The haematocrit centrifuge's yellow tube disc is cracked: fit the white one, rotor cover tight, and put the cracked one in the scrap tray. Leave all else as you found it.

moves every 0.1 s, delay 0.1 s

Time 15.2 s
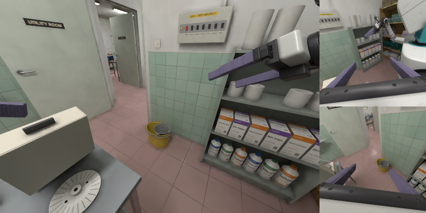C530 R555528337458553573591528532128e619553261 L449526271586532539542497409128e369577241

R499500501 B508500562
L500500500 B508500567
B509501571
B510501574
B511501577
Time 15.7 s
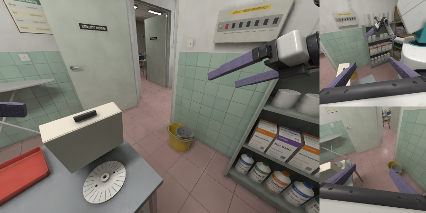C530 R555528337458553573591528532128e618553261 L449526271586532540542497410128e369577241

R500500500 B511501579
B511501581
B510500582
B510500583
B511501582
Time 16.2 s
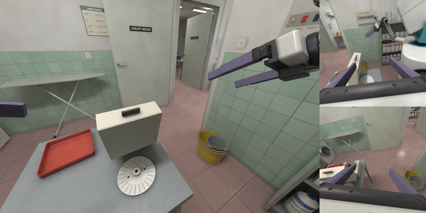C530 R555528337458553573591528532128e618553261 L449526271586532540543497410128e370577241

B511501581
R499500500500499500500 B511501579
B510501577
B510501574
R500500500 B510500571
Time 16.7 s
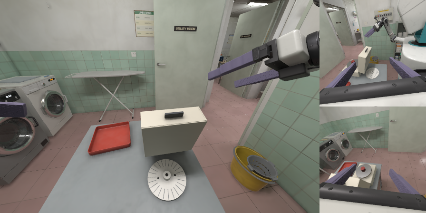C530 R555528337457553573590528532128e618553261 L449526271586532540543497410128e369577241

R501500500 B509500567
B508501563
B507501557
B507500552
B506500546
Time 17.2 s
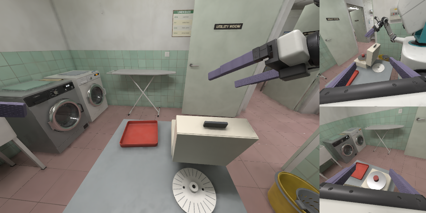C530 R555528337457553573590528532128e619553261 L449526271586531540543497410128e370577241

B505500539
B504500533
R501500499 B504500526
B503500519
R501500500500501500500 L501500501 B502500511
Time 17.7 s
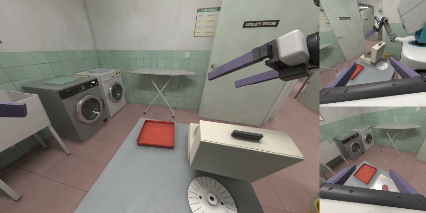C530 R555528337457553573590528532128e619553261 L449526271586532540542497410128e370577241

B500500505
hold
hold
hold
hold
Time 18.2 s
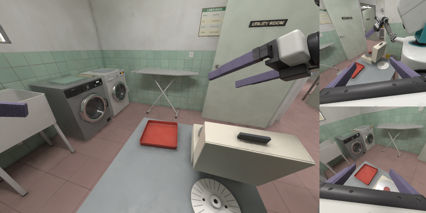C530 R555528337458553573591528532128e619553261 L449526272586532539542497409128e369577241

R507518500493503499460 L506512515500505499500
R513535499486507498460 L512523530501510498500
R514535500483509498460 L517527536501510498500
R511525499483509497500 L520526535501507499500
R507516497483508496460 L522526534501504499500
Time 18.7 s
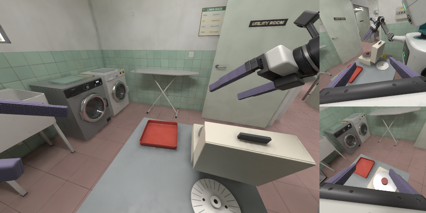C530 R560540336466568565594531516116e619553261 L455536284591529528530497405128e373584241

R505511497483507496471e494476510 L524525534
R504509497483507496500e495469505 L527524534500499499500
R505507497484507496500e494470505 L528523533500498500500
R504506497484507496500e490469507 L529523533500497502500
R503506496484507495500e488470507 L530523533499497504500
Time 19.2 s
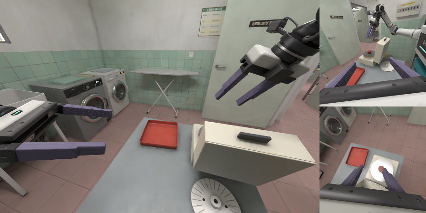C530 R563546335479588543596526494076e615540266 L469549302592529526528497404128e373584243

R503506496484507495500e486472507 L530522532498496506500e502485530
R503505497484507495500e484473507 L531520530498495507500e513492540
R504506498485507495500e482474507 L533519530497494509500e521494548
R504507498485507494500e480476507 L534518530496494512500e529494553
R504509498485508494500e478479508 L534517531496493513500e537494554
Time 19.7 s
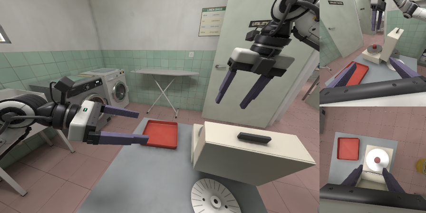C530 R565549333493598516596511474076e607525270 L487561319585543531536497407128e378577262

R503512500486510494500e477484509 L534517531496492512500
R504520504488512495500e479491510 L534517531495492512500
R504528508491513496500e484496508 L534516530495492512500
R505538514497514499500e497501502 L535515530495491511500
R504544517504514501500e509506498 L533514529496491511500
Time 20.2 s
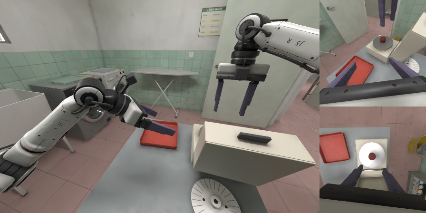C530 R567561335502600493588495454076e595518275 L506571335568564536548498412128e401573288

R503542514506511501500e514512497 L521509519498494507500
R502535509504506501500e512513498 L508502507
R500522505502503501500
R500512502 L500499500500500500500
R501506501501500500500
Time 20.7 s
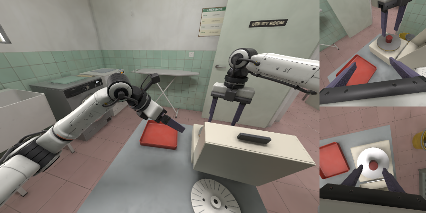C530 R568579341500600499581500441076e600523274 L514574341560570538554500416128e414568296

L500500500
R499499500
hold
hold
hold
R501510499500508500484
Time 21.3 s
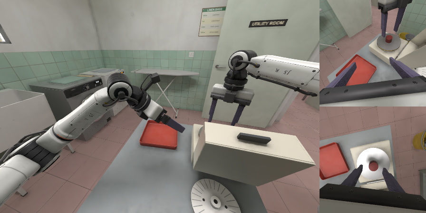C530 R568580341500600500581500441076e600523274 L514574341560571538554500416128e414568296

R501519498500516500480
R501522498500518500500
R500519499500518500500
R500518499500518500500
R500516499500520500500
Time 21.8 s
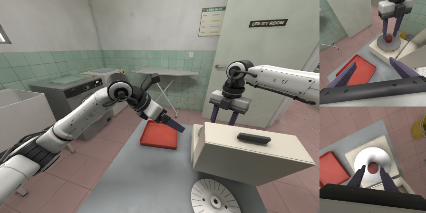C530 R568588340500600500563500422056e602527274 L514574341560571538554500416128e414568296

R500510500500529500500
R500503500500538500500
R500500500500542500500
R500500500500543500500
R500500500500543500500
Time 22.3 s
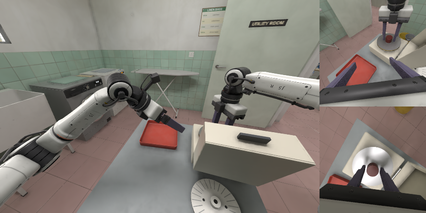C530 R569593340500600500508500400056e603528273 L514574341560571538554500416128e414568296

R500500500500543500500
R499500500500543500500
R500500500500540500500e498494499
R500499500500525500500
R500499500
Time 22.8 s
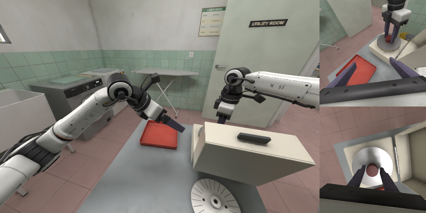C530 R569593340500600500434500425056e602526273 L514574341560571538554500416128e414568296

hold
R500500500500500500460
R500500500500500500460
R500500500500500500460
R500500500500500500460
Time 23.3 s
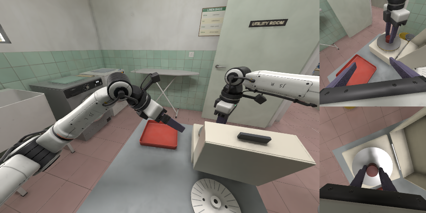C530 R569592340500600500428500431044e602525273 L514574341560571538554500416128e414568296

R499500499500499500490
R499500499500499500490
R499500499500496500490
R499500499500477500500
R499499499500456500500
R499499499500447500500
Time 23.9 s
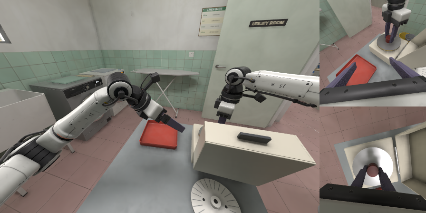C530 R569592340500600500447500415044e602525273 L514574341560571538554500416128e414568296

R499498499500446500500
R499498499499446500500
R499497499499446500500
R499497499500446500500
R499497499500446500500
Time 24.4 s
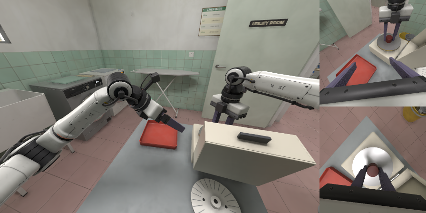C530 R569592340500600500545500411044e603528273 L514574341560571538554500416128e414568296

R499496500500446500500e499499501
R499496500500446500500
R499495500500447500500
R499495500500447500500
R499495500500446500500
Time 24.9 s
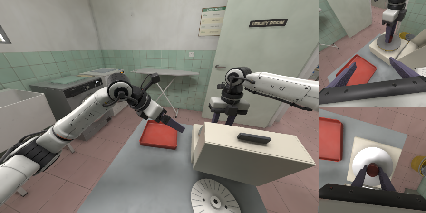C530 R569593340500600500600500493044e603530273 L514574341560571538554500416128e414568296

R499495500500446500500
R499495500500446500500
R498495500500446500500
R498495500500447500500
R498495500500447500500e499498500
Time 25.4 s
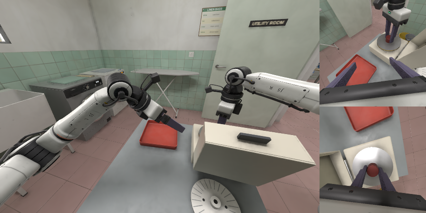C530 R569592340500600500557500582044e603532274 L513574341560571538554500416128e414568296

R498495499500446501500e499499501
R498496499500446501500e500500500
R498496499500446500500
R498496499500446500500
R498496499500446500500
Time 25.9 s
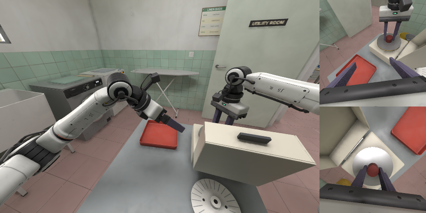C530 R569592340500600500459500591044e603532274 L513574341560571538554500416128e414568296

R498496499500446500500
R498496499500446500500
R498496499500446500500
R498496499499446500500
R498496499499450500500
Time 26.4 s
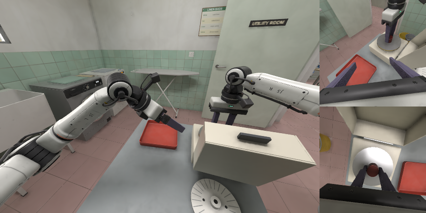C530 R569592340500600500401500511044e604534274 L513574341560571538554500416128e414568296

R499496499500469500500
hold
hold
hold
R499496499500500500510
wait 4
